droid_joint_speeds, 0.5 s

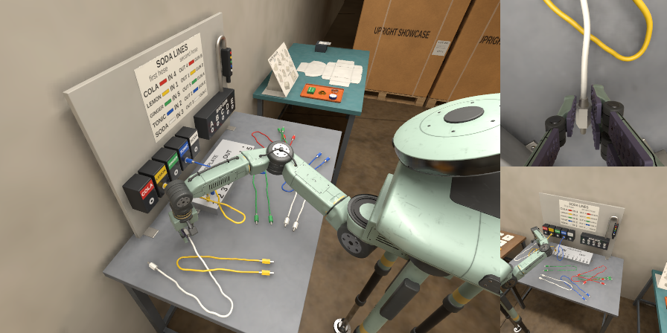R joints 20 104 -92 87 98 -88 89, 769 222 60, 11 -4 -99, 38 93 0, 16. Torso joints 619. Base. Camera 247 582 915, 41 -62 -66, -84 -54 -1

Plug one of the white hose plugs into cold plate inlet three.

[0.32, 0.16, 0.40, 0.69, -0.42, -0.12, -0.36, 1.00, -0.001, 0.000, 0.000, 0.000]
